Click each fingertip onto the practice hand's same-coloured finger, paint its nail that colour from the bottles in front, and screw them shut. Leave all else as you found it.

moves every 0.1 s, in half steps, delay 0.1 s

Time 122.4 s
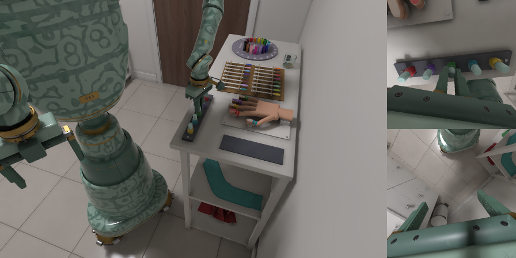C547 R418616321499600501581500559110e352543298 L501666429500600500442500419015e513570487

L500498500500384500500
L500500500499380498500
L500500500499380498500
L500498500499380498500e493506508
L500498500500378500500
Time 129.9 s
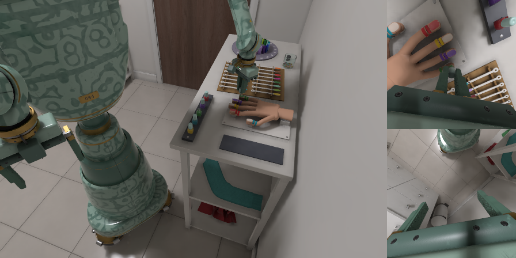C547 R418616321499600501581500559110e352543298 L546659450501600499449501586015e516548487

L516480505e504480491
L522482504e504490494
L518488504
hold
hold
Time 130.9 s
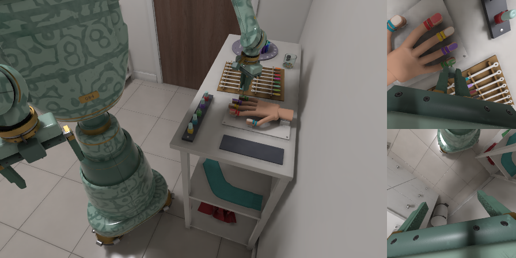C547 R418616321499600501581500559110e352543298 L548658451500600500449500586015e516549487

hold
L497504499
L494504501
L488504504
hold
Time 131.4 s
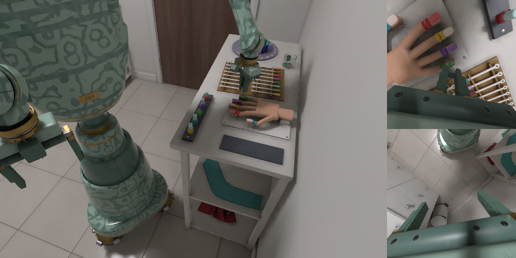C547 R418616321499600501581500559110e352543298 L548659451501600500449500586015e516548486

hold
L487504502
L486504503
L487504500
L489504496
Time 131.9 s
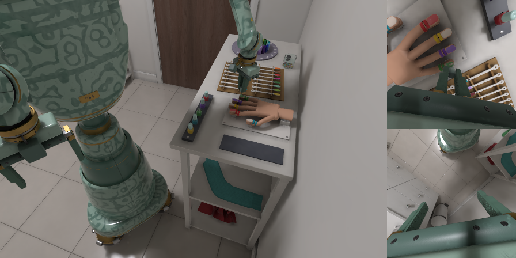C547 R418616321499600501581500559110e352543298 L547659451501600500449501586015e516547486

L495504494
L499506494
L502506495
hold
L506506495
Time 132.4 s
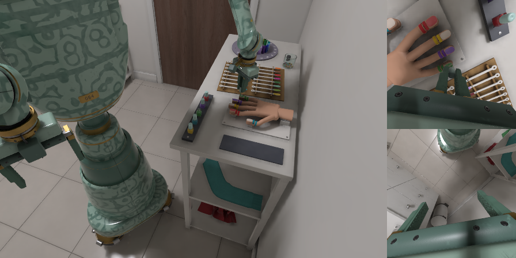C547 R418615321499600500581500559110e352543298 L546659451500600501449499586015e516549487

L512506492
L520506486
L522506482
L512506487
L502506495
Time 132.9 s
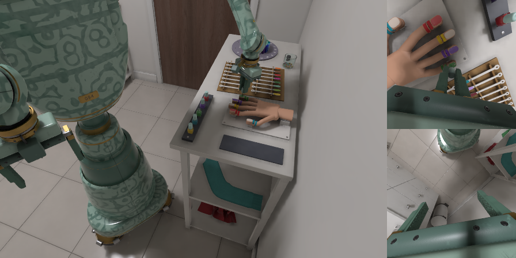C547 R418616321499600501581500559110e352543298 L549659449499600501449499586015e515554488

hold
L499504498
L500496500
L499488503
L500482509
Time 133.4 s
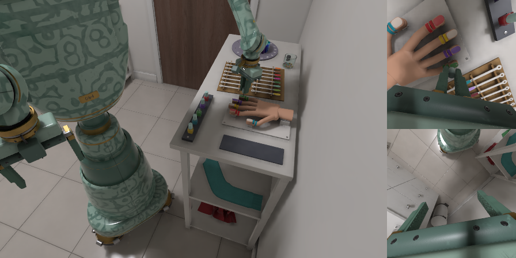C547 R418616321499600501581500559110e352543298 L549658449500600500449500586015e516550487

L500480513
L503486510
hold
hold
hold
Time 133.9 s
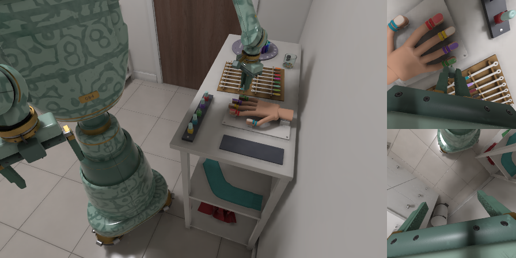C547 R418616321499600501581500559110e352543298 L549655451500600500449500586015e517545486

L485508501
L473518500
L478522500
L488518499
hold
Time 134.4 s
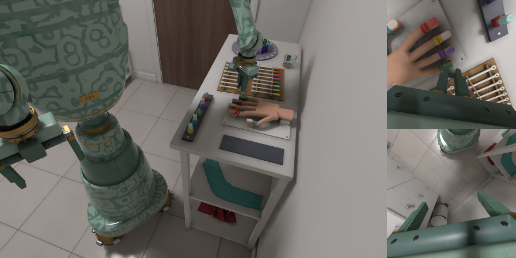C547 R418616321499600501581500559110e352543298 L546659451500600500449500586015e516548486

L498506501
L502506499
L506506499
hold
L506504499
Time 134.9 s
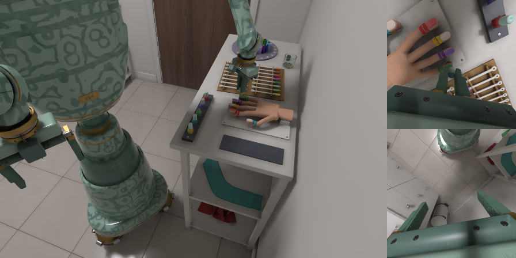C547 R418616321499600501581500559110e352543298 L546659451499600500449499586015e516549487

L508496498
L511488499
L512480501
L514478502
L512486501
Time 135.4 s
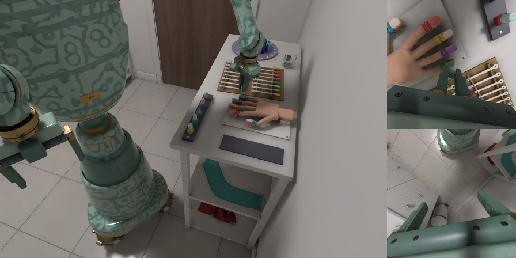C547 R418616321499600501581500559110e352543298 L548656451500600500449500586015e517545486

L505496502
hold
hold
L485508501
L475518499
